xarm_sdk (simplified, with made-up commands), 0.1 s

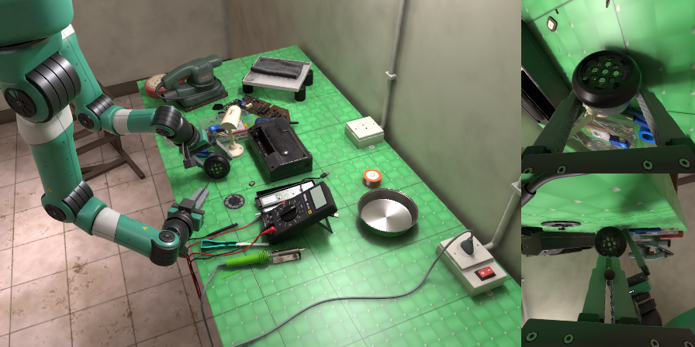R 247 -103 62, 53 81 -26, -81 57 14, 5. L 323 33 35, 48 16 -86, -87 24 -44, 69. Base. Camera 138 -986 923, 22 70 -68, 94 -34 -5
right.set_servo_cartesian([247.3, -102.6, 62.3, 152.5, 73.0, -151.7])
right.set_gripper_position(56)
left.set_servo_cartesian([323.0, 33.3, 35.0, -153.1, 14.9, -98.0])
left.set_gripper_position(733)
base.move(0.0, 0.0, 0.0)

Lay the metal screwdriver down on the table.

right.set_servo_cartesian([234.9, -103.9, 31.7, 179.3, 77.7, -130.7])
right.set_gripper_position(0)
left.set_servo_cartesian([321.3, 33.0, 31.2, -153.8, 14.9, -98.3])
left.set_gripper_position(634)
base.move(0.0, 0.1, 0.0)
